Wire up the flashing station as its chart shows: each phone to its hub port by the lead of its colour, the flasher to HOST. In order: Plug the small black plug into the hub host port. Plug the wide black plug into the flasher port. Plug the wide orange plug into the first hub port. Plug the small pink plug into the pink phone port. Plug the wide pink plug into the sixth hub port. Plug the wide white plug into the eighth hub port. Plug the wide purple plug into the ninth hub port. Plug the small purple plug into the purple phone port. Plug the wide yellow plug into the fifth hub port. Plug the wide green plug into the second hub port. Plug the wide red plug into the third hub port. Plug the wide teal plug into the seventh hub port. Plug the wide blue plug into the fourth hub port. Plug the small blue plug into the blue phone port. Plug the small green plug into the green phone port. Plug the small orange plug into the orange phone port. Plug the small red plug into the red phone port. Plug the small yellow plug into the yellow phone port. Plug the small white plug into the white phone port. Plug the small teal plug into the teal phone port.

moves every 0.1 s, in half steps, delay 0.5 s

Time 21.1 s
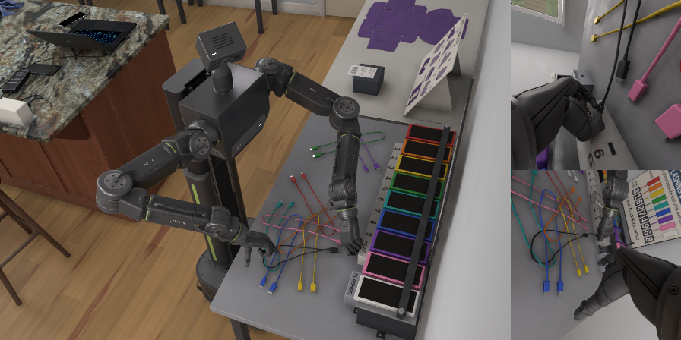C545 R470805462511594468594500533061t513489603i513589604m505537562r491534556l482533550e376736478 L544833483550583474543502590002t514472590i516452593m505462552r491464547l481464542e545776584

L470506515503496500500t501506500i499492499m500501504r500501504l501502504
L473508515503494500500t501504500i499494499m500500505r500501503l501503504
L481506511t500501501i499497500m500500505r500502505l500501503
Lm500500505r500500503l501502503
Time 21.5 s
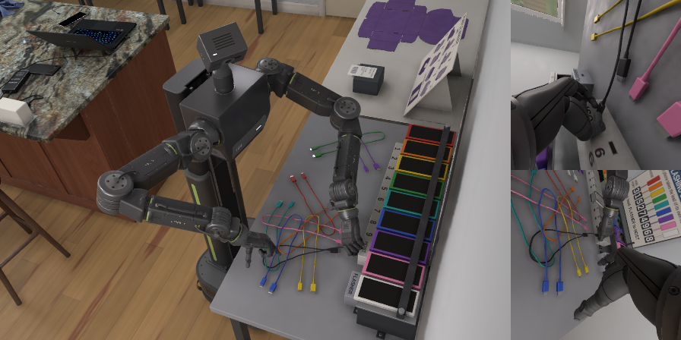C545 R470805462511594468594500533061t513489603i513589604m505537562r491534556l482533550e376736478 L545834482550583475543501590005t514473590i515450592m505462552r491464547l481464542e546776585

Lt500499500i500501500m500501504r500499503
Lm500501503r500500502l501501502
Lm500501502
hold
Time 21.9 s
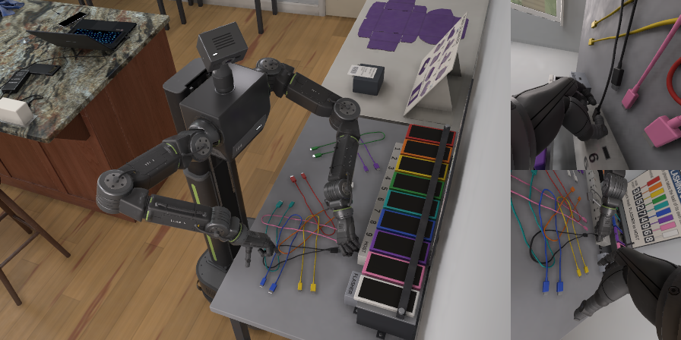C545 R470805462511594468594500533061t513489603i513589604m505537562r491534556l482533550e376736478 L540835484551583477541500591014t514479590i514443591m505462557r492465550l482467546e545778586

L499498502t501496500i501505500r500501502l500499501
hold
L497496500t500496500i500505500
Li500505500
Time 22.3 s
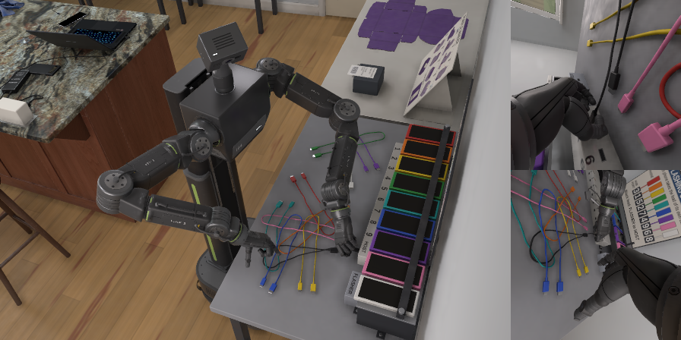C545 R470805462511594468594500533061t513489603i513589604m505537562r491534556l482533550e376736478 L540835485551583477540500591012t514478590i514443592m505463562r492465554l482468549e545778586

Lt500498500i501505500
Lt500498500i501505500
Lt500498500i501505500
Lt500497500i500505500
Lt500496500
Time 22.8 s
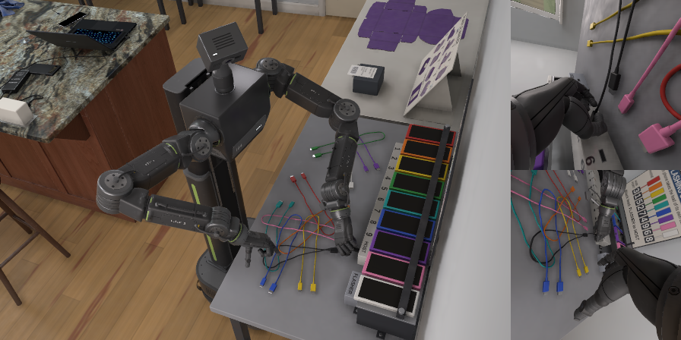C545 R470805462511594468594500533061t513489603i513589604m505537562r491534556l482533550e376736478 L539835485551583477540500591005t515474590i515449592m505464562r492466556l482467550e545778585

Lt500496500i500501500
L500498503t500498499i500503498
L503496502t501492495i502510494m500500498r500500498l500500499
L507496501t502486491i503515489m500500497l500500498
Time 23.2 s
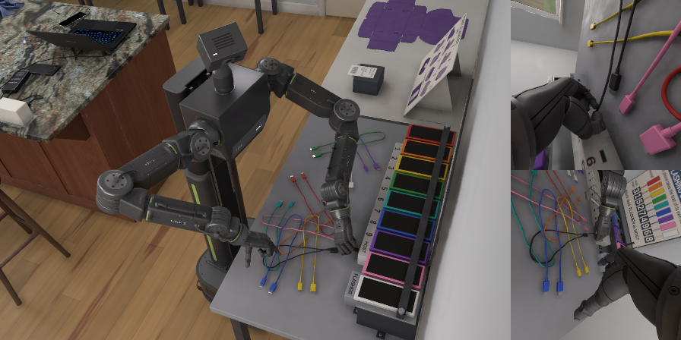C545 R470805462511594468594500533061t513489603i513589604m505537562r491534556l482533550e376736478 L539835485551583477540500591000t515471590i516455592m505464562r492466556l482467550e545778585

L511494499t502484490i504516488r500500497
L515496497m500500497l501500498
L515498497r500500498l501499498
L515498497m500500497r500500498
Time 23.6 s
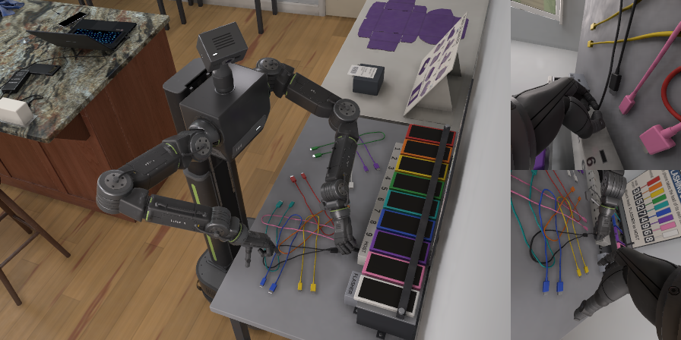C545 R470805462511594468594500533061t513489603i513589604m505537562r491534556l482533550e376736478 L539835485551583477540500591000t515470590i516456592m505464562r492466555l482467549e545778585

L517500498r500500498l500500498
hold
Lm500500498r500500498l500500498
hold
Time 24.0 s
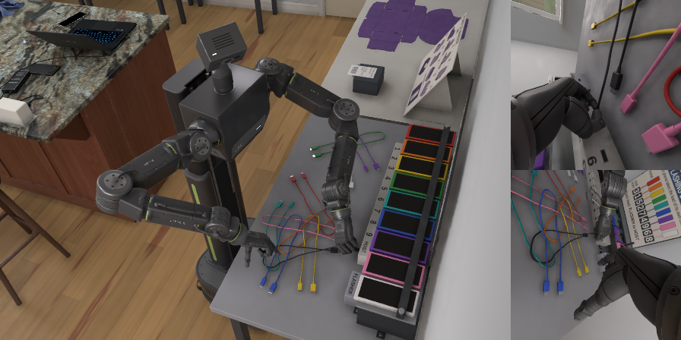C545 R470805462512594468594500533061t513489603i513589604m505537562r491534556l482533550e376736478 L540834484551583477541500591000t515469589i516457591m505463558r492466552l483467547e545778585

hold
Rt500505501i500496501 L506498502t501486494i503512492m500500499r500500499
Rt500509500i500491499 L500498503500500500500t500495498i501502497m500500502r500500501l500500501
Rt500511496i500488495 L499498504t499506502i499489501m500500506r500500503l500501503
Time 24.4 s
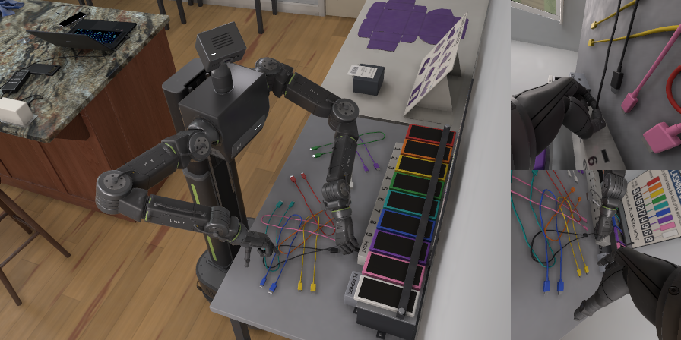C545 R469805462512594468594500533061t513489603i513589604m505537562r491534556l482533550e376736478 L540835484551583477541500591000t516469588i516458590m505463555r492466550l482466545e545778585

R502500504t500513489i500486487 L496494505t499512503i498484501m500499505l500501506e503492500
R513504510498492499500t500512487i500489488 L485480509t498513504i498484502m500500505e506486502
R528510517496484499500t500511490i500490492 L475464519t498512503i498491501m500500503r500500502
R552522528492470497500t501511495i501490498 L477452545500500503500t499504499i499498500
R576532539491456495500t501510499i501495500 L487450569t500499498r500500502
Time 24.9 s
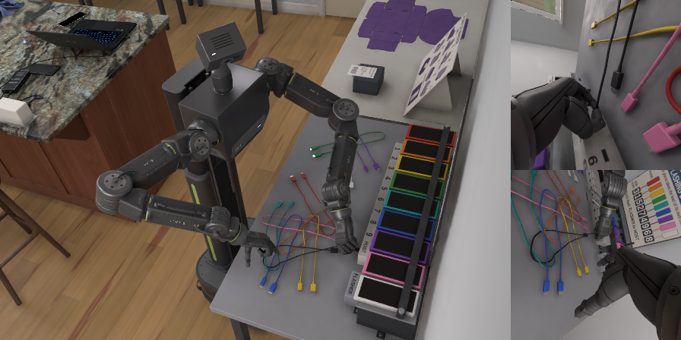C545 R470805462511594468594500533050t513496604i513581604m505537562r491534556l482533550e376736478 L540835484551583477541500591000t516469588i516456590m505464555r492466550l482466545e545778585

R603540550488442493500t501504500i501495500 L499460573502500504500i500501500r500500502
R620544558487434490500t500501500i500497500 L506472563502500504500
R629546563489430489500 L510482556
R633546564489428489500t500501500 L511484560503500505500
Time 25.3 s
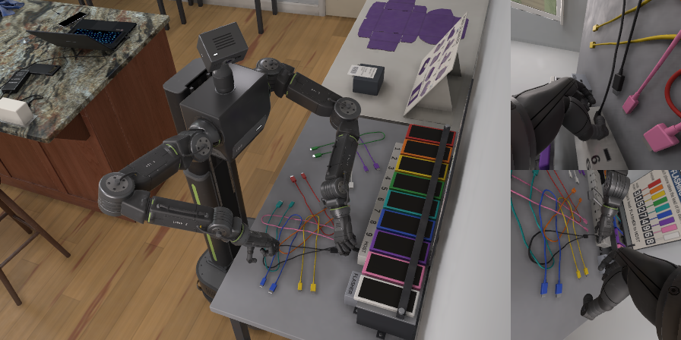C545 R473806463513594467592500538028t513511591i513566592m505537562r491534556l482533550e378742475 L538831486551583477541500591018t514482592i514440592m505464562r492466553l482467550e547775587

R633546567490426487500t500499500i500499500 L517476585503500505500
R631548567490426484500t500504499i501495498m500500499r500500499l501500499 L526466612504500508500e534462603
R620550561492430484500t500502500i500500499m501500500r500501500 L534456638505500509500
R603550553494438485500t500502500i500501500r500501500 L537450651507500511500
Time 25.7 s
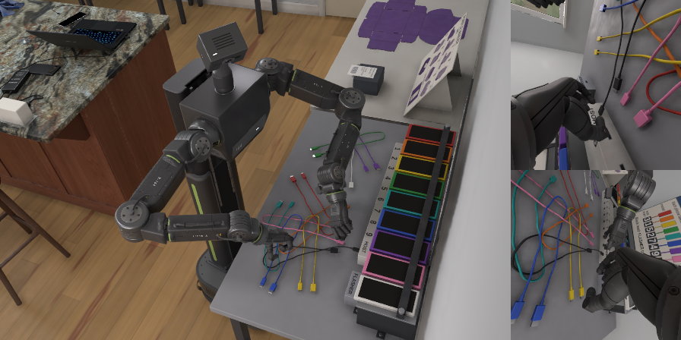C545 R490813471528591468575500566018t514517591i514560592m505537562r491534556l482533550e391772469 L537825496549584477541501591016t514480590i514441591m505463562r492466555l482467550e552773597

R576544539496452489500m500500501r500500501 L537448656507500511500
R550536527496468492500 L534446657507500511500
R526522515497482495500 L534446657506500512500
R511510509 L534446657506500512500
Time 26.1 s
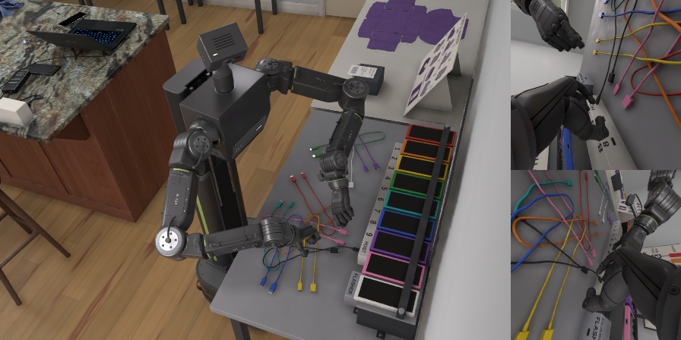C545 R513822481545587479542500591015t514519590i514557591m505537562r491534555l482533550e415792470 L541821510547586479541501591015t514480590i514441591m505463562r492466555l482467550e557768612

Rl500500501 L536448658506500512500
L537452656507500511500
L537466654507500511500
L535484647506500512500
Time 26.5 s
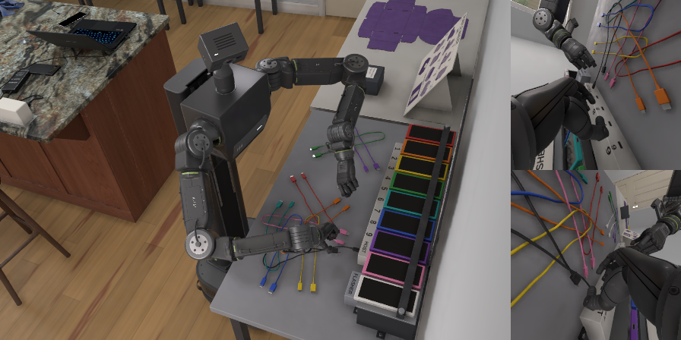C545 R526829487554583491516500599015t514520591i514559591m505537562r492534556l483533550e428797474 L547813536542589481541500591015t514480590i514441591m505463562r492466555l482467550e557760639

L526500622
L520506592502500507500
L511506554
L506504525503500502500
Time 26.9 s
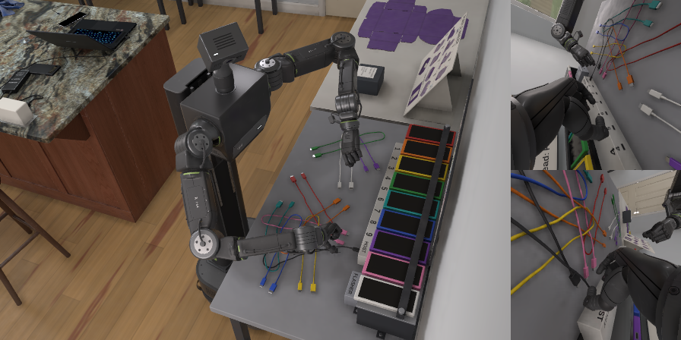C545 R527830488555583492514501599015t514520591i514559591m505537563r492534556l482533550e429798474 L553804562536592484541500591015t514480590i514441591m505463562r492466555l482467550e546755666

L501500508
hold
L499498502
hold
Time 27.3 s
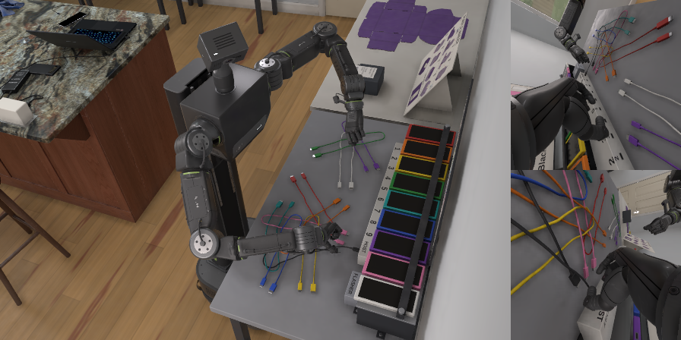C545 R527830488555583492514501599015t514520591i514559591m505537563r492534556l482533550e429798474 L557804581532594485541501591015t514480590i514441591m505463562r492466555l482467550e535755679

hold
hold
R496498499 L498500499
hold
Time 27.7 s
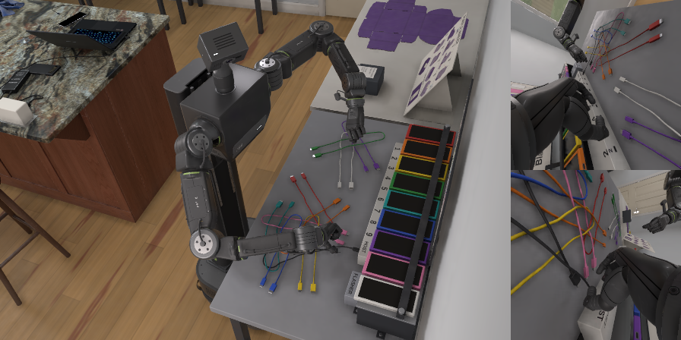C545 R527830488555583492514501599015t514520591i514559591m505537563r492534556l482533550e429798474 L558804583531594486541500591015t514480590i514441591m505463562r492466555l482467550e534755680

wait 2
R494504485
R491510470
R488516457501502498500e497492495
R489520456
R490526467500502500500
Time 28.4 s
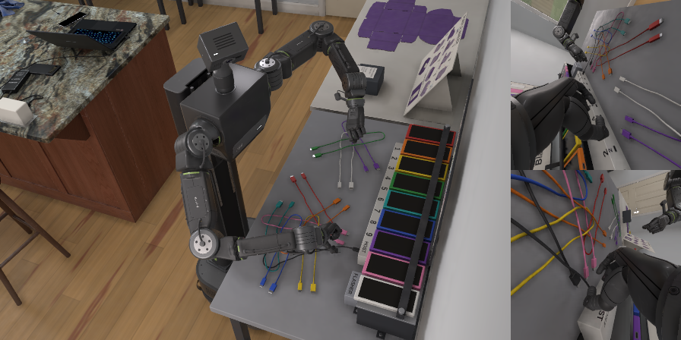C545 R527829488555583492514501599015t514520591i514559591m505537563r492534556l482533550e428798474 L558805583531594486541500591015t514480590i514441591m505463562r492466555l482467550e534755680

R495532483
R498528506 L497498500
R501518521
R502506530
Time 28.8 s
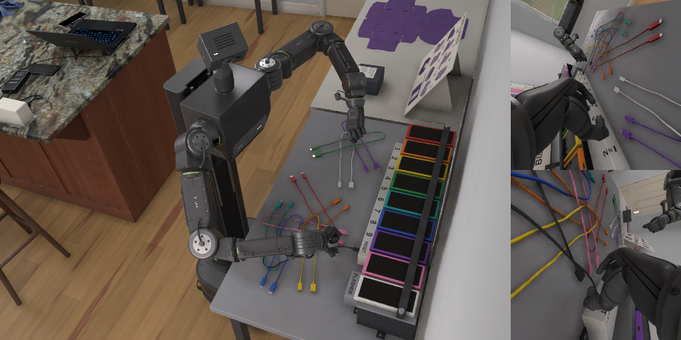C545 R525831483555583492514500599015t514520591i514559591m505537563r492534556l482533550e427797473 L558805583531594486541500591015t514480590i514441591m505463562r492466555l482467550e534755680

R502502532
R502500532
R502500532
R501506524
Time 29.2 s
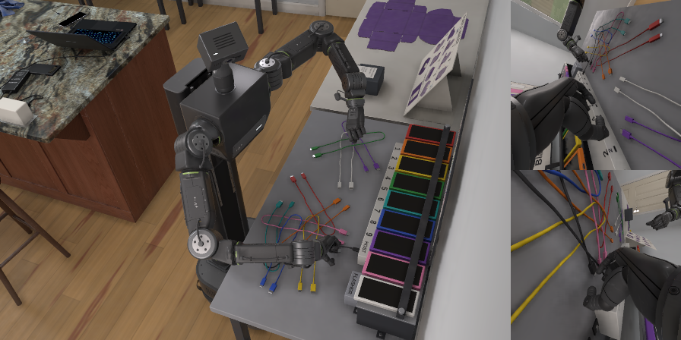C545 R525836481555583492515500599015t514520591i514559591m505537563r492534556l482533550e427798474 L558805583531594486541500591015t514480590i514441591m505463562r492466555l482467550e534755680

R500512513
R499514504
R499512502
R497508500
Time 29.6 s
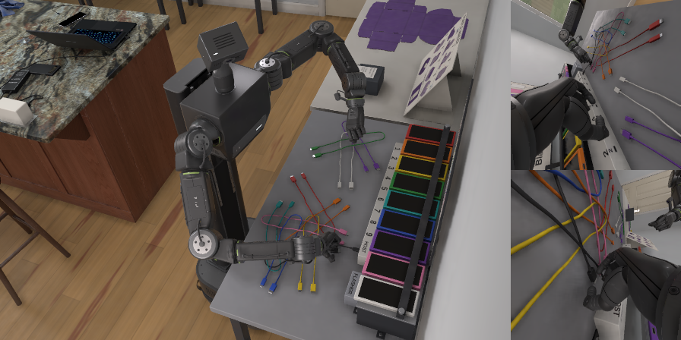C545 R526837486555583491515500599015t514520591i514559591m505537563r492534556l482533550e427799475 L558804583531594486541500591015t514480590i514441591m505463562r492466555l482467550e534755680

hold
Ri500501501
hold
hold
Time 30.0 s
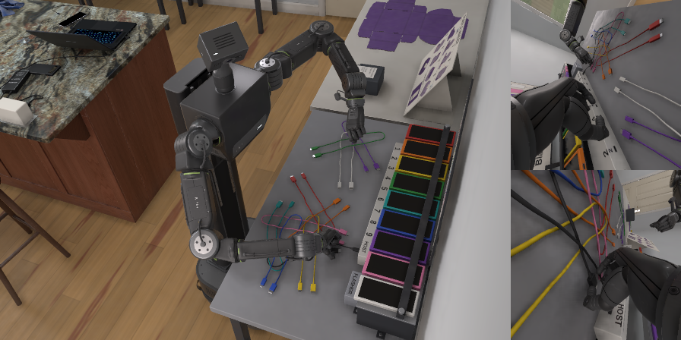C545 R526839488555583491515500599015t514520591i514558591m505537563r492534556l482533550e428800476 L558804583531594486541500591015t514480590i514441591m505463562r492466555l482467550e534755680

Rt501502500i500498501
Rt501505500i501495500
hold
Ri501495500
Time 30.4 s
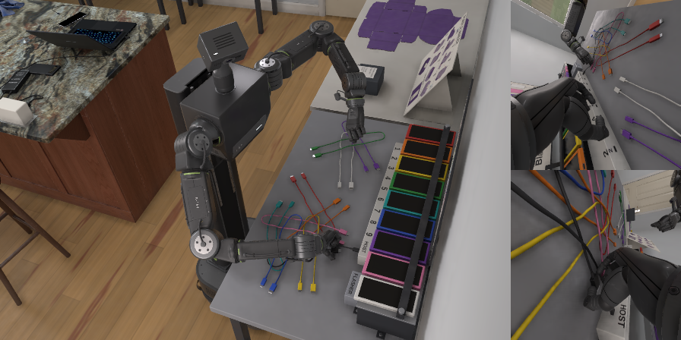C545 R526839488555583491515500599015t514520591i514558591m505537563r492534556l482533550e428800476 L558804583531594486541500591015t514480590i514441591m505463562r492466555l482467550e534755680

Rt500502500i500495500
Ri500495500
Rt500502500i500495500
Rt500498500i500499500
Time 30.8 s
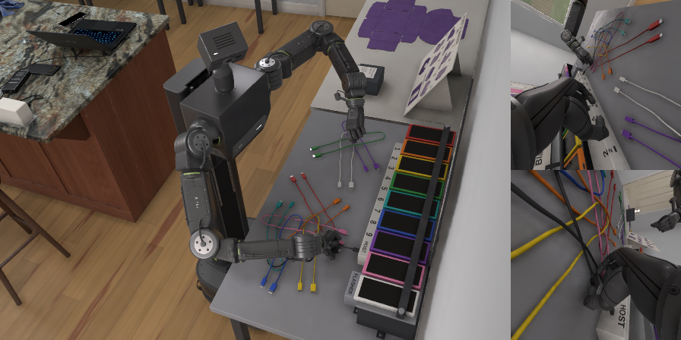C545 R526839488555583492515500599011t514523591i514556592m505537563r492534556l482533550e428800476 L558804583531594486541500591015t514480590i514441591m505463562r492466555l482467550e534755680

Rt501508496i502491495m500500499r500500498l500500499
Rt502519489i504482488m500500497l500500498
Rt504526483i506477482r500500497
Ri505477483m500500497l501500498
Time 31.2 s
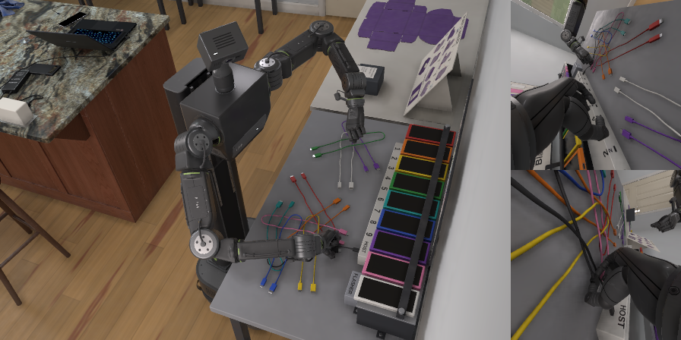C545 R526839488555583492515500599007t514525591i515552592m505537562r492534556l482533550e428800476 L558804583531594486541500591015t514480590i514441591m505463562r492466555l482467550e534755680

Rm500500497r500500498l501500498
Ri506476482r500500498
Rt504525483m500500497r500500498l500500498
hold
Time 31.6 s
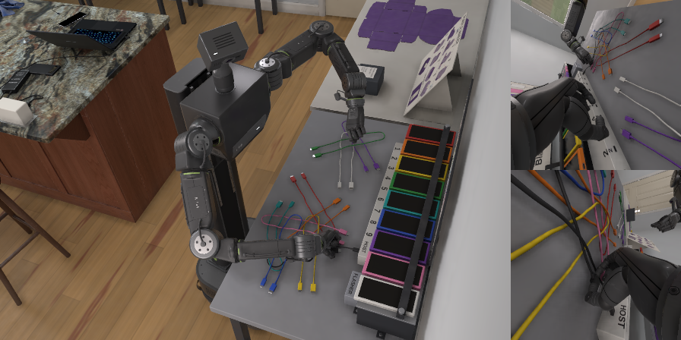C545 R526839488555583492515500599005t514526590i515551591m505537561r492534554l482533549e428800476 L558805583531594486541500591015t514480590i514441591m505463562r492466555l482467550e534755680

Rt504525482i506475481m500500498r500500498l500500498
Rm500500498r500500498
hold
Rm500501498r500501498l500501498
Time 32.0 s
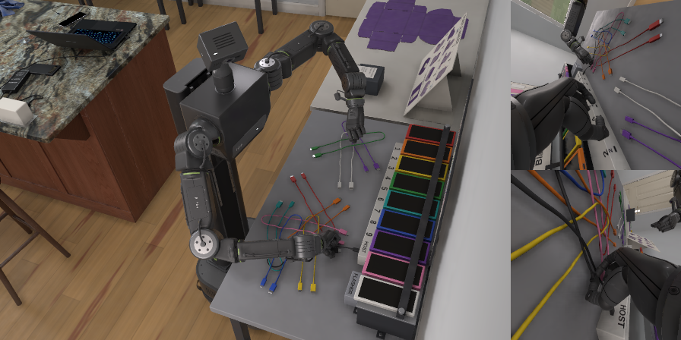C545 R526839488555583492515500599004t515527590i515551592m505537557r492534552l483533547e428800476 L558804583531594486541500591015t514480590i514441591m505463562r492466555l482467550e534755680

hold
hold
hold
Rr500501499l500501499
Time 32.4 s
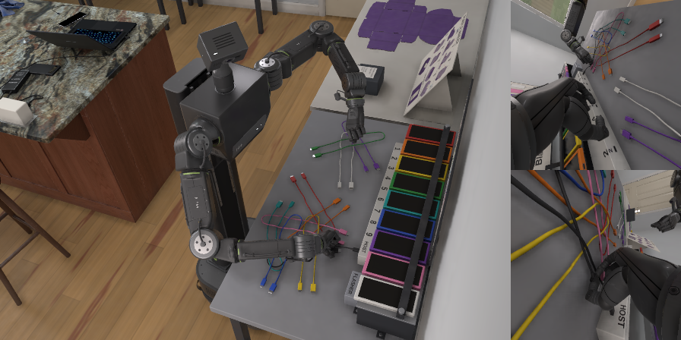C545 R526839488555583492515500599004t515528590i515551592m505537555r492533550l482533545e428800476 L558804583531594486541500591015t514480590i514441591m505463562r492466555l482467550e534755680

R500498500
R498484499
R498466496
R496448486500502497500t502522486i505477484m500500499r499501499
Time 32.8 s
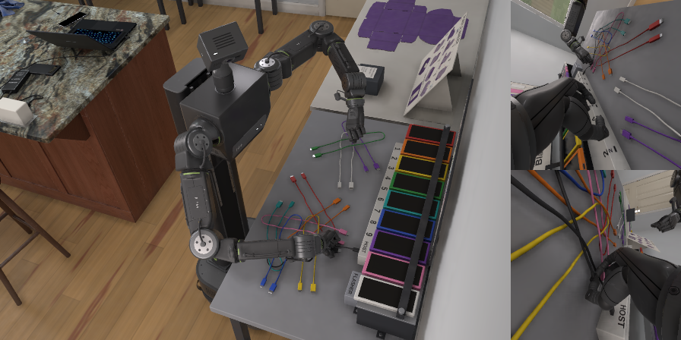C545 R526839488555583492515500599004t515528590i515551592m505538553r492534548l482534543e428800476 L558804583531594486541500591015t514480590i514441591m505463562r492466555l482467550e534755680

R492440478499502494500t501518490i504480488m500501498
R489448476499504494500t501513493i503484491l500501499
R490460474t501512494i503485492r500501499
R487466462499504494500m500499501r500501500
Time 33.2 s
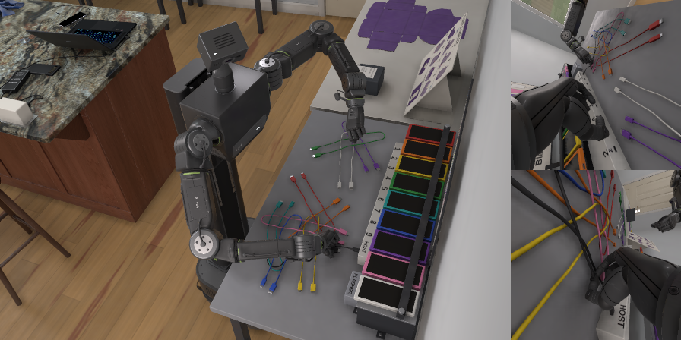C545 R526838488555583491515500599004t516528590i515551592m505538553r492535547l482535542e427800475 L558805583531594486541500591015t514480590i514441591m505463562r492466555l482467550e534755680

R482466445499506492500l500499501
R477472439499506492500
R477482441498506493500
R478492450499504494500
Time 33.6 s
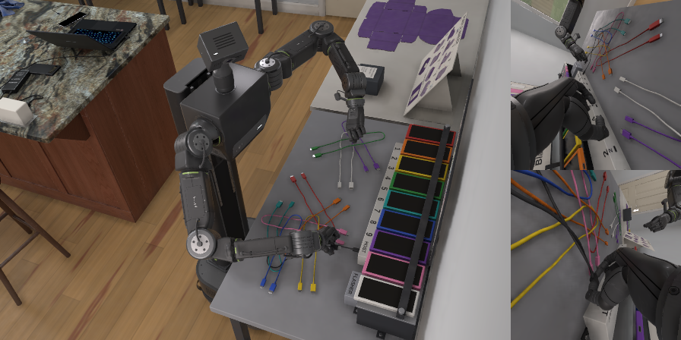C545 R525829485557582490516500599004t515528590i515551592m505539551r491536546l481536542e425796473 L558804583531594486541500591015t514480590i514441591m505463562r492466555l482467550e534755680

R482498455499504494500
R481504447498506493500
R479508436498506493500
R481510440498506493500
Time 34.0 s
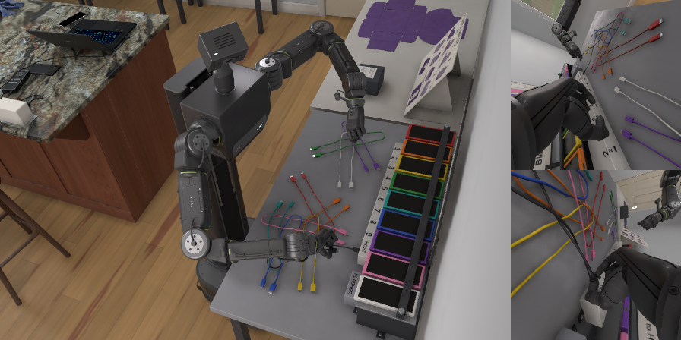C545 R522824476560579488519500598004t515527590i515550592m505538552r491537547l481535542e422794471 L558804583531594486541500591015t514480590i514441591m505463562r492466555l482467550e534755680

R487510455
R500514462498504496500
R515518461498504496500
R528518464
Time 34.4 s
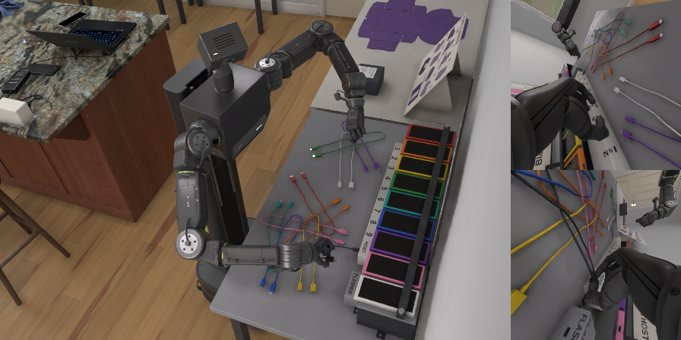C545 R520824467562577486522500598004t515527591i515550592m505538552r491537547l481535543e419793471 L558804583531594486541500591015t514480590i514441591m505463562r492466555l482467550e534755680

R535514472t501515492i503485491
R526508483t502518490i504483489
R513504493t502520488i504481487
hold
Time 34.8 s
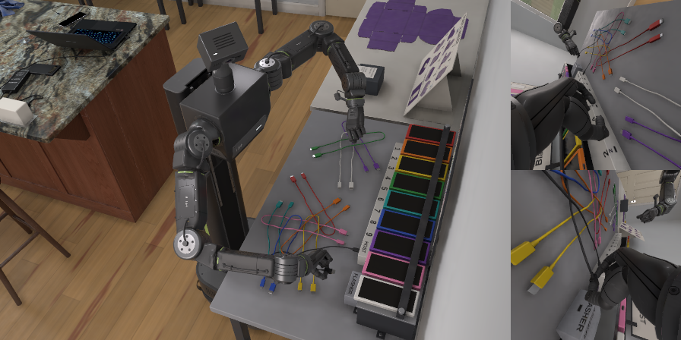C545 R518826459564575484524500597005t515527591i515550593m505538552r491537547l481535543e420794471 L558804583531594486541500591015t514480590i514441591m505463562r492466555l482467550e534755680

R499498502t501516492i503485491
Rt501514493i503486492
hold
hold
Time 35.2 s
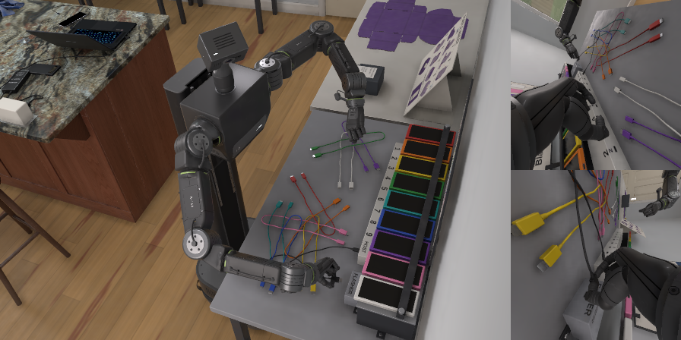C545 R524829454565575484525500597005t515527591i515550593m505538552r491537547l481535543e426795472 L558805583531594486541500591015t514480590i514441591m505463562r492466555l482467550e534755680

hold
hold
hold
R501510498
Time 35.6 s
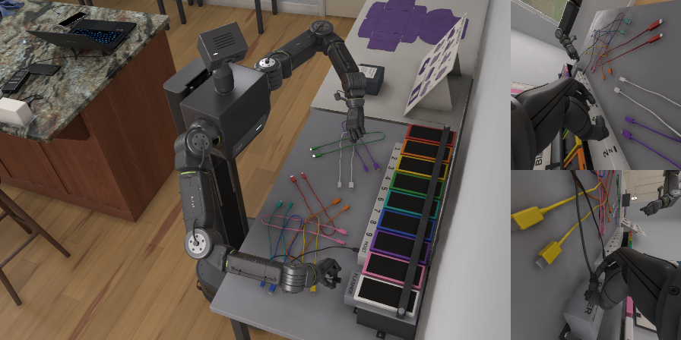C545 R524829454565574483525500597005t515527591i515550593m505538552r491537547l481535543e426795472 L558804583531594486541500591015t514480590i514441591m505463562r492466555l482467550e534755680

R507520498
R511528496
R511530496e519504505
hold
R501510498
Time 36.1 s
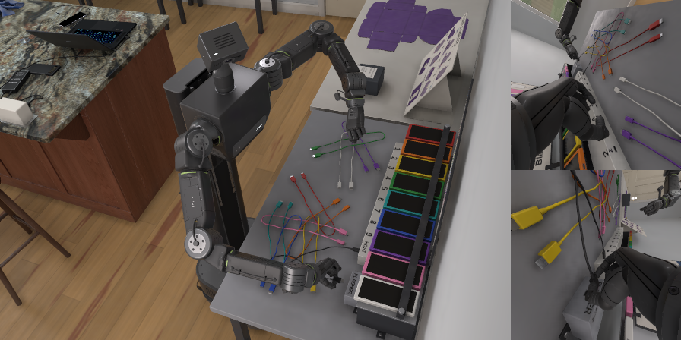C545 R524829454565574483525500597005t515526591i515550593m505538552r491537547l481535543e427795472 L558804583531594486541500591015t514480590i514441591m505463562r492466555l482467550e534755680

hold
hold
hold
hold
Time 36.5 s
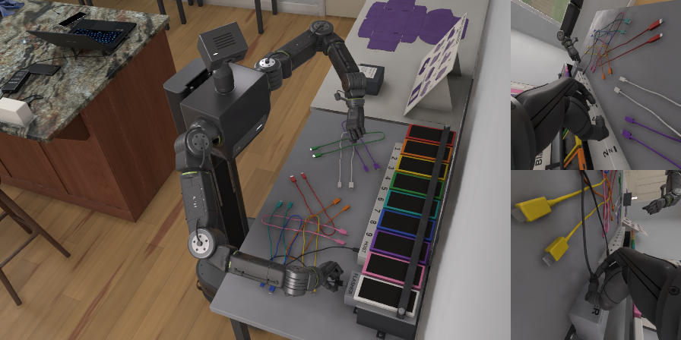C545 R526834453565574483525500597005t515526591i515550593m505538552r491537547l481535543e429796473 L558805583531594486541500591015t514480590i514441591m505463562r492466555l482467550e534755680

hold
R503498500497500498500
R507498498495500496500
R508498496
R507498498
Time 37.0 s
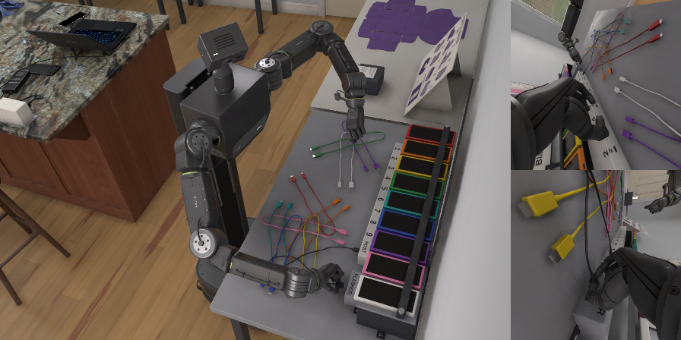C545 R526835453565574483525500597005t515526591i515550593m505538552r491537547l481535543e430796473 L558804583531594486541500591015t514480590i514441591m505463562r492466555l482467550e534755680

R504500498
R502500497
R501502496500502500500t501516491i503485491
R501502493500506503500t501519489i504483489
R501502493501508508500t502521487i504481487
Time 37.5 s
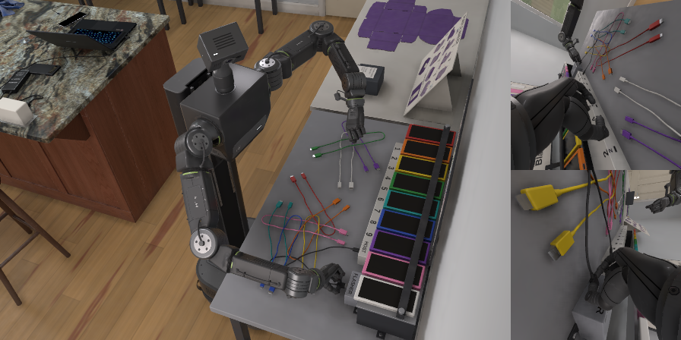C545 R527834453566573482525501597005t515526591i515550593m505538552r491537547l481535543e431796473 L558804583531594486541500591015t514480590i514441591m505463562r492466555l482467550e534755680

R502498494502512514500t503523485i505479485
R505494497498514519500t504525482i505477482
R510490500493516522500t505527480i506475479
R510488500492512519500t504527480
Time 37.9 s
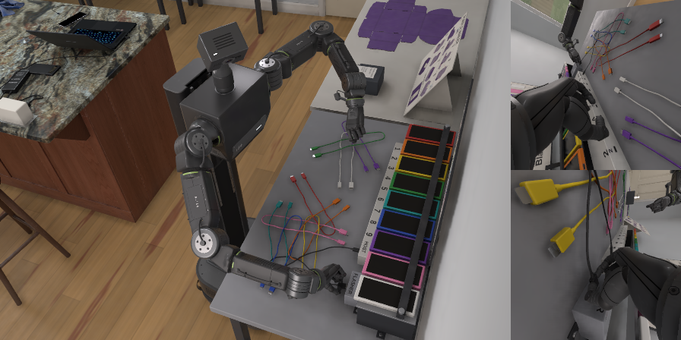C545 R527835452565573481526501597005t515526591i515550593m505538552r491537547l481535543e431796473 L558804583531594486541500591015t514480590i514441591m505463562r492466555l482467550e534755680

R510488500497508510500
R508498499510504500500
R508506496522502492500
R508508496522500492500
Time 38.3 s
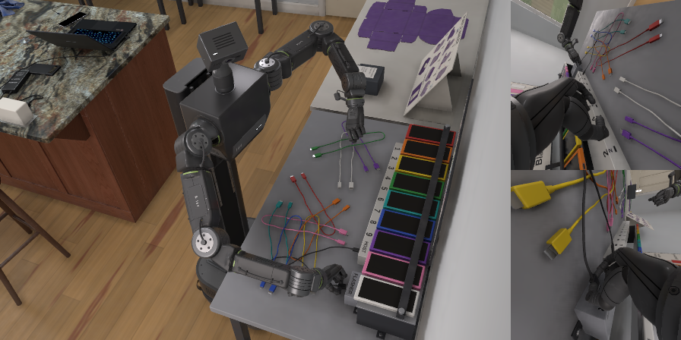C545 R528835452558578477532504595005t514527591i515550593m505538552r491537547l481535543e432794472 L558804583531594486541500591015t514480590i514441591m505463562r492466555l482467550e534755680

R508506496511500496500
R510498497493500502500
R511490499481500508500
R511494499485500506500
